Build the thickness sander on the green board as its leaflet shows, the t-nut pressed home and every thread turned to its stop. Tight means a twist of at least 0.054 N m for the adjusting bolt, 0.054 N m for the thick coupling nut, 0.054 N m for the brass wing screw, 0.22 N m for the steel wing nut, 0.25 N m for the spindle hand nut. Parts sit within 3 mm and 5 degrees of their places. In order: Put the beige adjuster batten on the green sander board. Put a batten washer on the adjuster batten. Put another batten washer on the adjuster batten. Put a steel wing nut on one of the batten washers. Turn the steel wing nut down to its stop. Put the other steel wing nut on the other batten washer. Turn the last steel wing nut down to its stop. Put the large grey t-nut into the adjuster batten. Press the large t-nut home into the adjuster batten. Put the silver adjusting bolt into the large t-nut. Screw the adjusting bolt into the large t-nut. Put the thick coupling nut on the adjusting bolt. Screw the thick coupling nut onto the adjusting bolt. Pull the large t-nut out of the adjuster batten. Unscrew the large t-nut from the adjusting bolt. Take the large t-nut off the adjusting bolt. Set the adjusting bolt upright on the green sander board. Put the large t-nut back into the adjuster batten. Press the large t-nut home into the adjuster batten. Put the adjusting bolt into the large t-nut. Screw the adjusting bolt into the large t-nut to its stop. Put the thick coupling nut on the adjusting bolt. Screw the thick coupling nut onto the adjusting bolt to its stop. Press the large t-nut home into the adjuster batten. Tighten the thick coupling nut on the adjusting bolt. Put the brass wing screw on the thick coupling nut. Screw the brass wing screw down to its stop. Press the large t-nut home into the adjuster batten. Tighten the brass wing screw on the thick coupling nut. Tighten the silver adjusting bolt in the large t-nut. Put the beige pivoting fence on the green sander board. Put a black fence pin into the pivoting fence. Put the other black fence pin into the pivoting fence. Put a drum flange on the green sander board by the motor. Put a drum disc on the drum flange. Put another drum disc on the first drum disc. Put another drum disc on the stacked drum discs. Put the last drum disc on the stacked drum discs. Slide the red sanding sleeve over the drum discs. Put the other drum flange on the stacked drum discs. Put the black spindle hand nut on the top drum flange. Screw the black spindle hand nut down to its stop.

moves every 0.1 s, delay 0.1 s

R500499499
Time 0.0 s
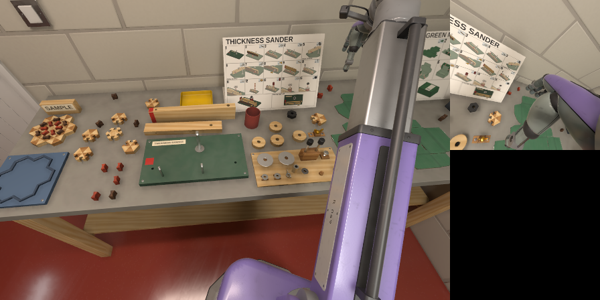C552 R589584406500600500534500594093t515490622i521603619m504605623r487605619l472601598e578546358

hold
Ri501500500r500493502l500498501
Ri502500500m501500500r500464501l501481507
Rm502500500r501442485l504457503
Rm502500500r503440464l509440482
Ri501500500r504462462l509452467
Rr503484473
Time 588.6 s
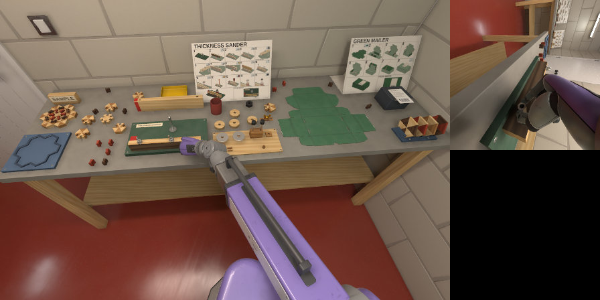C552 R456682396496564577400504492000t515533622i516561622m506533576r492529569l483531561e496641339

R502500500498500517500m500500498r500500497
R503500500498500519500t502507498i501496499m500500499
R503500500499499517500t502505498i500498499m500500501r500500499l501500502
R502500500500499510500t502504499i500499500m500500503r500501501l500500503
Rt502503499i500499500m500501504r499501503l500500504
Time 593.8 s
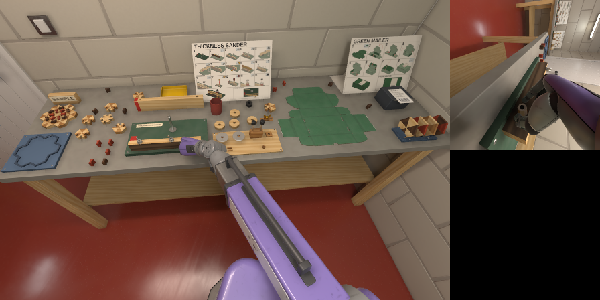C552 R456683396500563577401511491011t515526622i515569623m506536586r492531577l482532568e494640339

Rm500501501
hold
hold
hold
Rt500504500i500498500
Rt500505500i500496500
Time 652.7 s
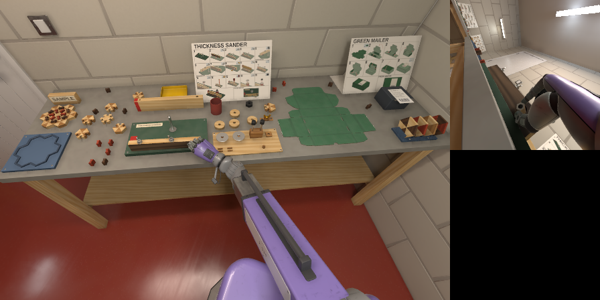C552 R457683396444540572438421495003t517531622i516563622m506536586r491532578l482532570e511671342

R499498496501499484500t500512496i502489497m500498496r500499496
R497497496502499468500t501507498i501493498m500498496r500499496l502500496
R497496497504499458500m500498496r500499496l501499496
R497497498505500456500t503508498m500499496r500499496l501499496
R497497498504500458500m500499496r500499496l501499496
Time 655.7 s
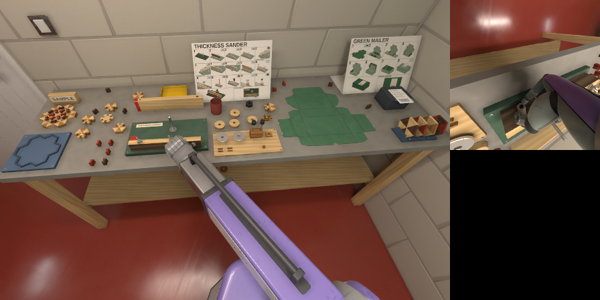C552 R456683395534550579423563493006t517528622i515566623m507532573r492529566l483530558e469634339

R507496502496500547500t498496500m500502507r499502508l500501506
R507497503498500539500m500502504r500502506l500500506
R505498503499500523500t498498500m500501503r500502505l500500505
R503500503500500510500m500501503l500500504
R501500502m500501503
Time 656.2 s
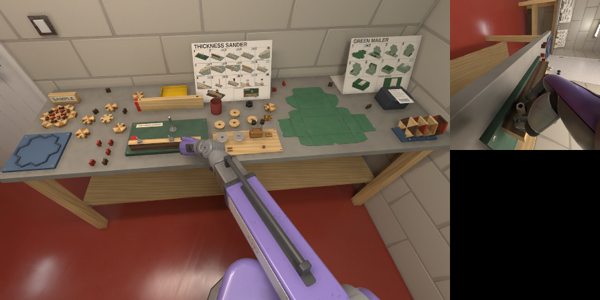C552 R456682396498565576400506492011t516525621i515569623m507534582r492531576l483531567e495640340

Rt497498501m499502504l500501502
hold
hold
Rt498499501i501496500l500501502
R501500502500500501500t499503501i501494499
Rt499507500i501494499
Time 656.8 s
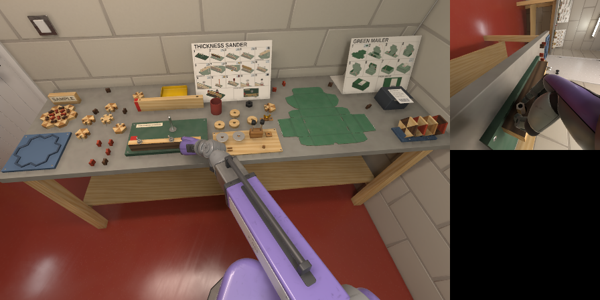C552 R456682396498564577400505492011t516525622i515567623m506536587r492531578l482532570e496640340

Rt499510500
R500500502500499500500t498510500i500498500
Rt498506498i500498500m500500499l500500499
Rt499516493i502485496m501498496r500499496l501500497
Rt501527485i505471489l501499496
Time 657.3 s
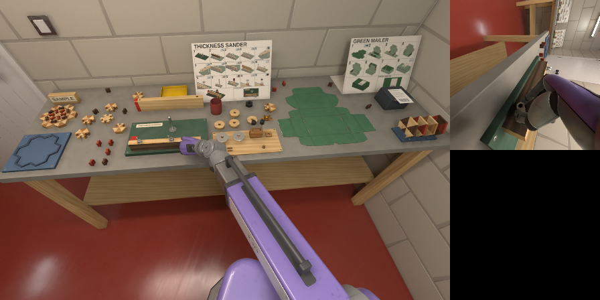C552 R456682396497564577400505492001t518533622i516563622m506536586r492531578l482532570e496640340

R501500501t502528484i506468486m501498496r500499496l502499496
Rt503531484i507464484m500498496r500499496l502500496
Rm500498496r500499496l502500496
Rm500499496r500499496l501499496
Rm500499496r500499496l500499496
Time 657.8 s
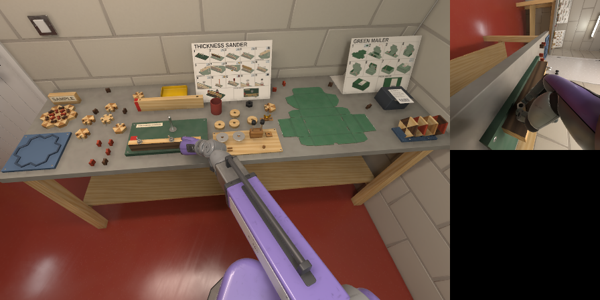C552 R456682396497564577400505492000t518535621i516561622m507533580r492530572l484531563e496640340

Rt502529485i506468486m500499496r500499496l500499497
Ri506469486m500499496r500499496l500500497
R501499500t502529486m500499496r500499496
R502499498t502530485i506467485m500500496r500500496
R502499497t503531484i507466484l500501499
Rt502524489i505473490m500500497r500500497
Rt502519492i504479493m500500497l500501499
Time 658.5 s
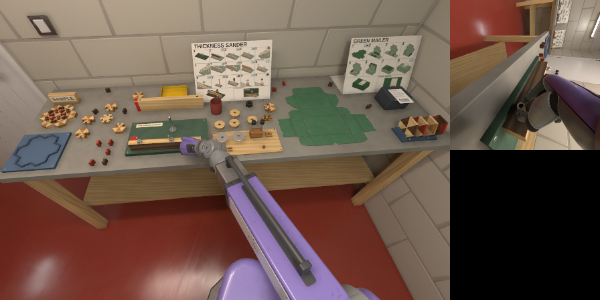C552 R457682395497564577400505492000t517535621i516561622m507532572r492528566l483531557e496640339

Rt502522490i504475491r500501498
Rt502518493i502479493
Rt503521491i500476491l501500501
Rt505525488i503472488
Rt504519493i503481494r499500499
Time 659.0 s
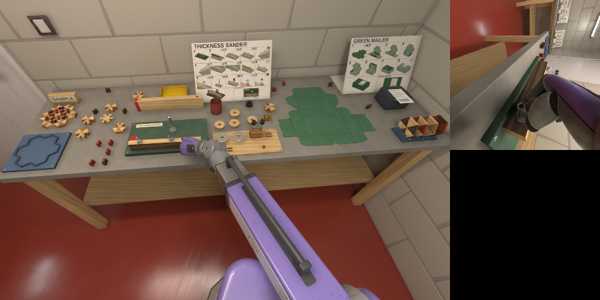C552 R457682395497564577400505492000t516535621i516561622m507532569r492529564l483531556e496640339

Rt503514495i502486496
Rt503518493i503482494
Rt503514495i502485496
hold
R501499497
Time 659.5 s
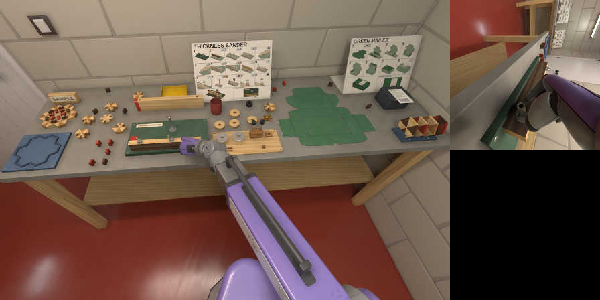C552 R457682395497564577400505492000t516534621i516561622m507532569r492529564l483531556e496640339

R501499496t503519492i503482494m500501501
Rt504523490i504479493
Rt505525488i504476491
Rt506528486i505471488
Rt507531483i503466484
